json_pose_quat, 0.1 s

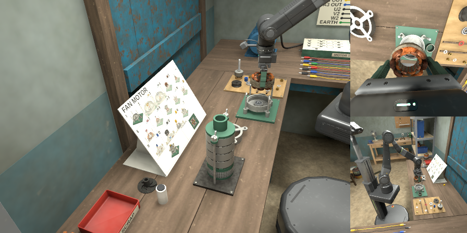R 404 167 179, 0 0 -100, 53 -85 0, 100. Base. Camera -133 1136 726, 63 -54 -56, -69 -72 -9
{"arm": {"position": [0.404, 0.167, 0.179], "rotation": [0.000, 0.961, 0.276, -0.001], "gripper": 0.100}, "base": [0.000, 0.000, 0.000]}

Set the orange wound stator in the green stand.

{"arm": {"position": [0.404, 0.167, 0.182], "rotation": [0.001, 0.961, 0.276, -0.001], "gripper": 0.090}, "base": [0.011, -0.018, 0.000]}
